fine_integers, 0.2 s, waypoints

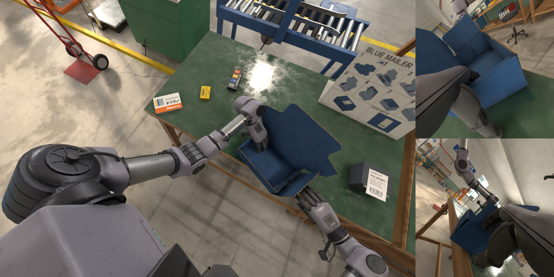R 472 -203 902, 22 62 -75, 7 76 65, 60, tips 15 9 125, 24 85 126, 5 84 125, -14 85 121, -36 85 109. L 548 94 834, 1 -5 -100, 3 100 -4, 96, tips 16 9 123, 26 -106 124, 5 -106 125, -16 -106 122, -40 -102 103. Base. Camera 198 41 1597, 25 27 -93, 73 -68 0
47166,-20342,90172,2074,27672,10049,6021,1505,923,12459,2391,8458,12581,500,8429,12527,-1419,8498,12126,-3602,8493,10919,54850,9392,83398,425,31265,-701,9600,1577,887,12293,2594,-10555,12403,500,-10621,12515,-1607,-10592,12213,-3978,-10225,10301,0,0,0

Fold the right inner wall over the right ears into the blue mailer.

48313,-18414,92337,2614,28505,10431,6242,1511,900,12458,2405,8406,12581,500,8643,12531,-1435,8490,12196,-3622,8574,10914,54426,9673,82200,330,31425,-38,8458,1550,748,12278,2580,-10626,12383,500,-9587,12812,-1637,-10609,12208,-3939,-10249,10292,7,-11,0
